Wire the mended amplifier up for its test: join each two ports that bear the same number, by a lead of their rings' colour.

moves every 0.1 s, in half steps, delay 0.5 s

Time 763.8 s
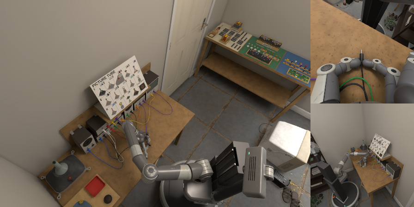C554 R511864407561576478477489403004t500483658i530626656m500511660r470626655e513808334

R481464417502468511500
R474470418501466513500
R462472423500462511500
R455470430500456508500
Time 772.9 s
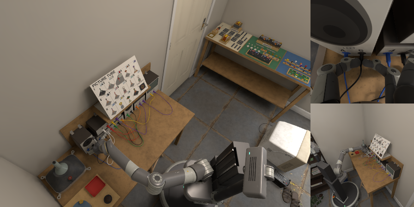C554 R404854397447578534564511576004t500483659i530627655m500510660r470627655e521794316

Rt500504497i500501500m500484489r500498502
R497500511t500491500i500501499m500514500r500497503
R498500507t500490500i500497503m500517500
R499500501i500495504m500520501r500497503
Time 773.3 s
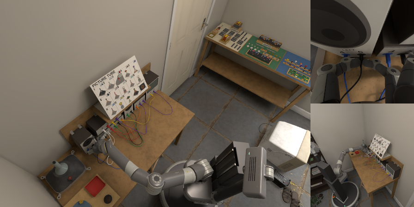C554 R403854398447577535566511574004t500483659i530626655m500510660r470627655e520795316

R500498500t500497499i500495505m500506501
R502492496t500501499i500495504m500498500
R503484489i500495504r500498502
R505470476i500495504m500497500r500498502
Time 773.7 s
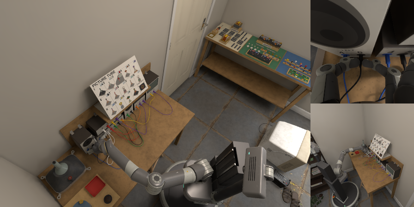C554 R403854398447577535566511574010t500480658i530628654m500513658r470626656e520795316

R505460461i500497503
R502458446i500502499
R501462442i500503498
R505466446r500501499
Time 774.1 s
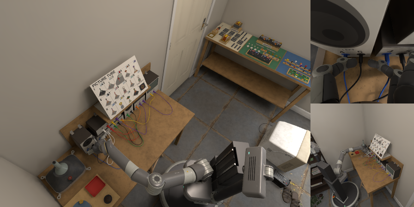C554 R404853398447577535566511575025t500475657i530625657m500524660r470625657e520795316

R510464455i500501499
R510470469
R507484480r500502498
R502494490
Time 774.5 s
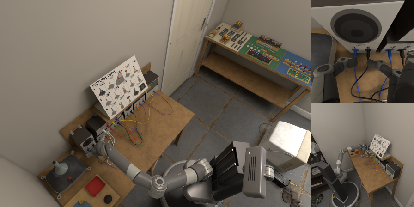C554 R405845388446577534564511576023t500476658i530623658m500522660r470623658e524791311

Ri500502498
Rr500503497
hold
R503498500t500495500m500505500
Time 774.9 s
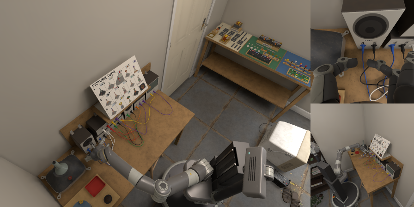C554 R407838379447577534564511576022t500476658i530624658m500522660r470623659e528787305

R507492496t500491500m500509500e503502492
R512482489
R525468480501502499500
R539452475504504499500
R549440468507506499500
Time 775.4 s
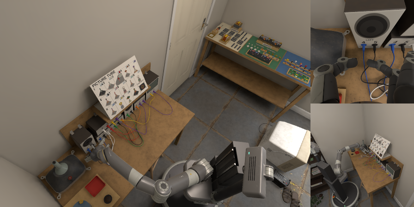C554 R407838379447577534564511576023t500476658i530623659m500522660r470622659e529787304

R557440467507508499500
R566446472507510499500
R574454481510512499500
R579462495511514500500
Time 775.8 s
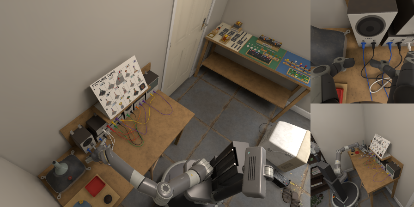C554 R411833376447577535565510575039t500468658i530623659m500530660r470622659e531786301

R583470511510514502500e547504451
R584476526508514500500e541506459
R582484533508514500500
R575490537508512500500
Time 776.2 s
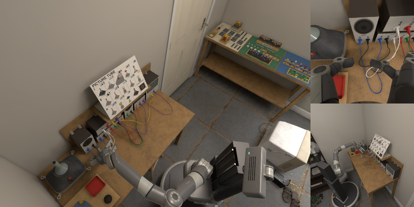C554 R425820370449575543569506572040t500467658i530623659m500531660r470622659e542781290

R565494535507510502500
R544498527506508500500
R528498518506506500500
hold
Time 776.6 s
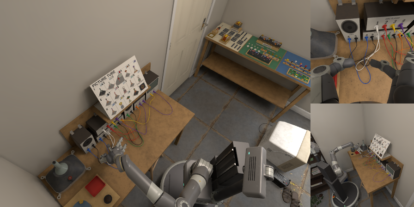C554 R443814373453571553576502565040t500467658i530623659m500531660r470622659e553780280

R503500503500502500500
hold
hold
hold
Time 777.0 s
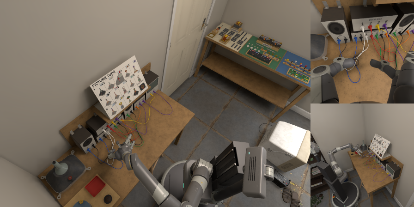C554 R455812379455568558579501561040t500467658i530623659m500531660r470622659e559781275

hold
hold
hold
hold
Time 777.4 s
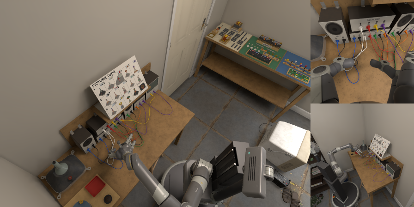C554 R456812380456567559580501559040t500467658i530623659m500531660r470622659e560781274

hold
hold
hold
hold
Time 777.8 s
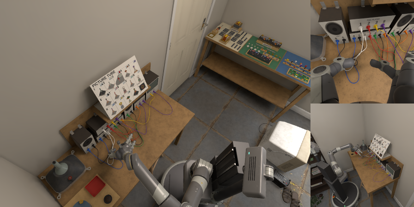C554 R456812380456567560580500559040t500467658i530623659m500531660r470622659e559781274

hold
hold
hold
hold
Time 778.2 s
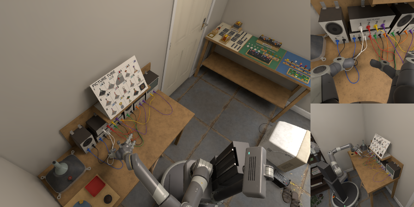C554 R456812380456567560580500559040t500467658i530623659m500531660r470622659e559781274

done
